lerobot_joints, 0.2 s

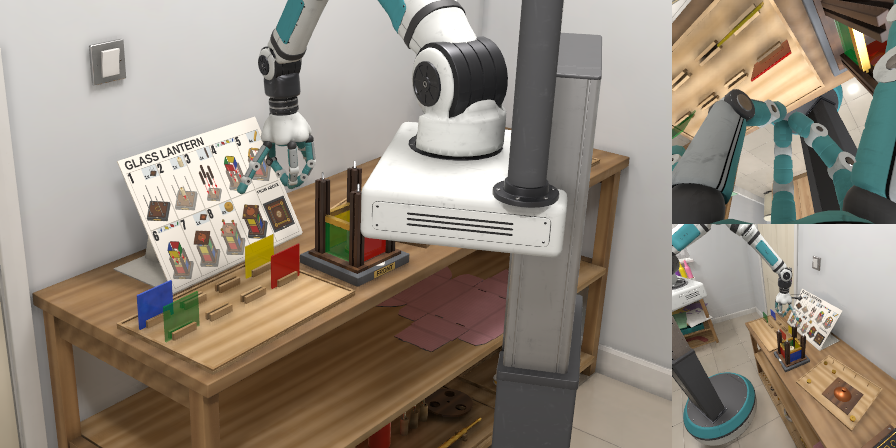R joints 46 52 90 -3 44 161, 446 -411 233, -9 3 -100, -90 42 10, 6, tips 0 -10 143, 108 -35 133, 8 9 144, -7 8 144, -109 -35 133. Torso joints 860. Base. Camera -107 1508 988, 21 -90 -39, -97 -24 1
{"j1.pos": 45.8, "j2.pos": 51.8, "j3.pos": 89.5, "j4.pos": -3.4, "j5.pos": 43.7, "j6.pos": 161.4, "grip.pos": 4, "thumb_x.pos": 0.0, "thumb_y.pos": -10.1, "thumb_z.pos": 142.8, "index_x.pos": 108.4, "index_y.pos": -35.3, "index_z.pos": 133.1, "middle_x.pos": 7.8, "middle_y.pos": 8.9, "middle_z.pos": 144.0, "ring_x.pos": -7.3, "ring_y.pos": 8.1, "ring_z.pos": 143.8, "little_x.pos": -108.8, "little_y.pos": -35.4, "little_z.pos": 132.8, "t1.pos": 860.3, "forward.pos": 0.0, "left.pos": 0.0, "turn_left.pos": 0.0}

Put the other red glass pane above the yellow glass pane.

{"j1.pos": 44.5, "j2.pos": 57.1, "j3.pos": 88.3, "j4.pos": -2.5, "j5.pos": 39.6, "j6.pos": 162.7, "grip.pos": 11, "thumb_x.pos": 0.0, "thumb_y.pos": -16.9, "thumb_z.pos": 146.5, "index_x.pos": 112.6, "index_y.pos": -36.6, "index_z.pos": 129.2, "middle_x.pos": 9.8, "middle_y.pos": 13.6, "middle_z.pos": 147.0, "ring_x.pos": -9.9, "ring_y.pos": 14.2, "ring_z.pos": 147.0, "little_x.pos": -113.0, "little_y.pos": -36.8, "little_z.pos": 128.9, "t1.pos": 860.3, "forward.pos": -0.1, "left.pos": -0.2, "turn_left.pos": 0.0}
